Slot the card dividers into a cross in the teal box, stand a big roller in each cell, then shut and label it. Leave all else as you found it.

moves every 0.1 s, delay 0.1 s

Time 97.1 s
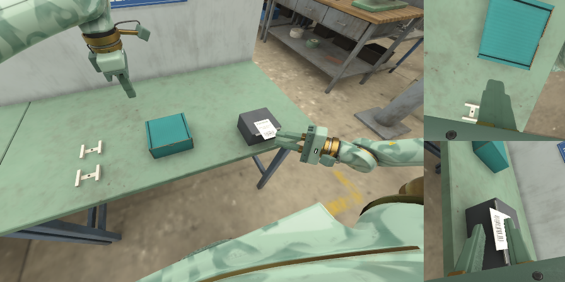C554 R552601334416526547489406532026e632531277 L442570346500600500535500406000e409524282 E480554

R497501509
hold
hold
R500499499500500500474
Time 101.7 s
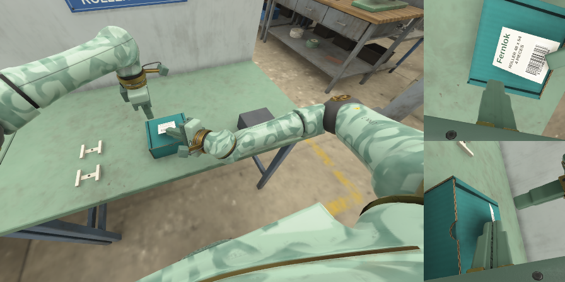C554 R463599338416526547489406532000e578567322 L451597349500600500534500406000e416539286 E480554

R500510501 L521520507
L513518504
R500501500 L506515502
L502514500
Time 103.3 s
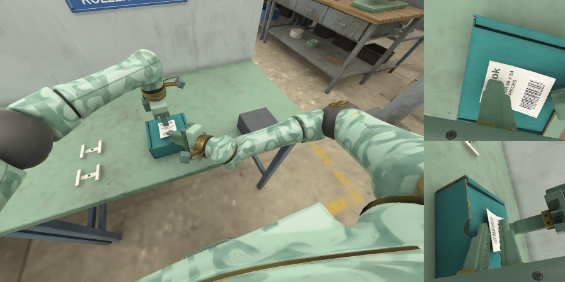C554 R465601334416526548489406532013e580570320 L457607351499600500534501406000e424546288 E480554

R517490492e517490499
R525485503 L501503499
R532482509 L503504493
R535482512 L505504486
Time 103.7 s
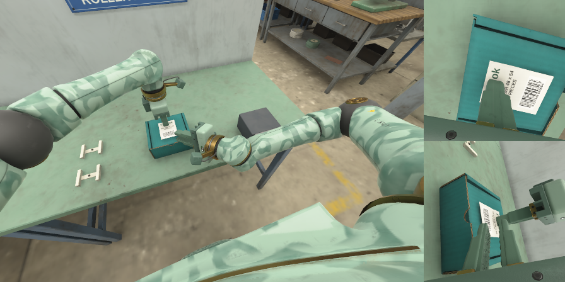C554 R475595333416526548489406532013e590564318 L457607351499600501534501406000e423545287 E480554

R536483514 L507504480
R534485513500499500537 L508504478
R526490510 L508504477
R518493508 L507504478e488498496
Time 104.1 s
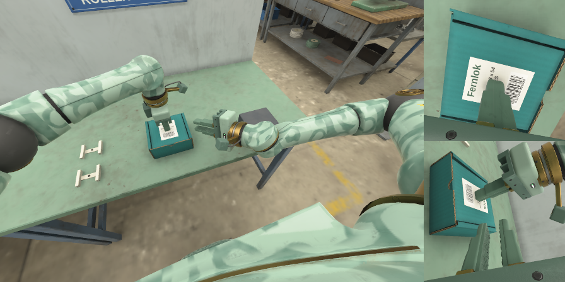C554 R490589339416526547489406532050e605555313 L460607342499600501534502406000e417545285 E480554

R508496504 L506504479
L506502481
L503493486
L497482492499501499540
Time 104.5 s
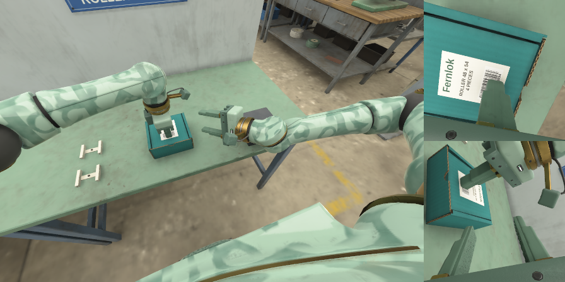C554 R492588339416526547489406532050e607553311 L462606336499600501534501406000e413544284 E480554

L489471496499500500540
R500500499 L482467496499500500540
L473468495500500500520
L467471493
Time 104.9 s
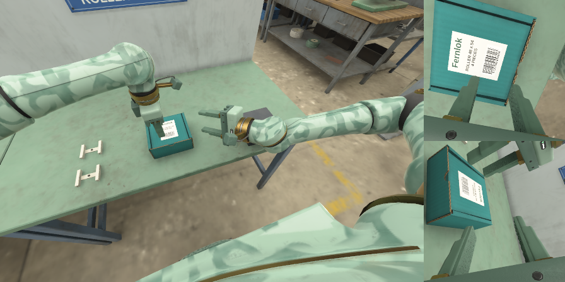C554 R492588339416526547489406532050e607553311 L453592334500600501534501406050e406536281 E480554

L470478494
L479485496
L490492498499500500500
L497497499
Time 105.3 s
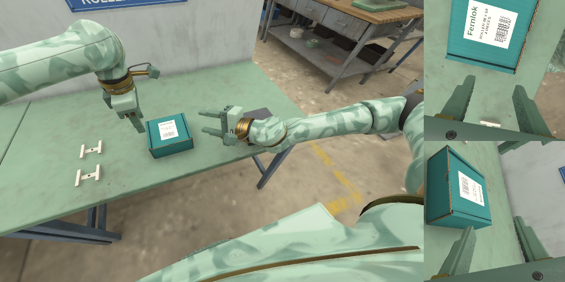C554 R492588339416526547489406532050e607553311 L445586333500600500534500406050e399532277 E480554

hold
hold
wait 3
L500501499
hold
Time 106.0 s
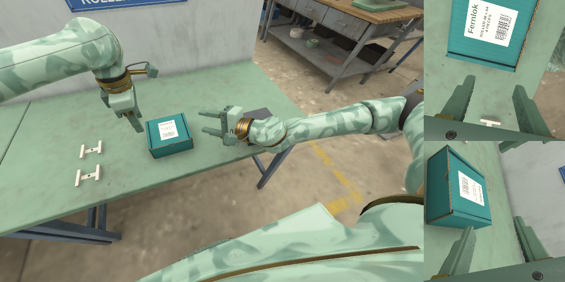C554 R492588339416526547489406532050e607553311 L445587333500600500534500406050e399532277 E480554

L500500500
hold
hold
hold
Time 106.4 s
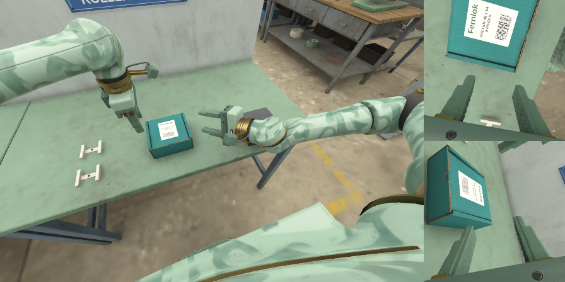C554 R492588339416526547489406532050e607553311 L445587333500600500534500406050e400532277 E480554

hold
hold
hold
hold
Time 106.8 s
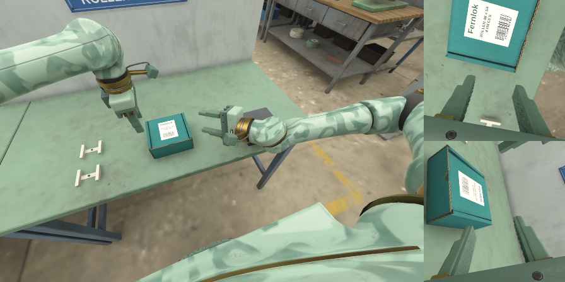C554 R492588339416526547489406532050e607553311 L445587333500600500534500406050e400532277 E480554

done
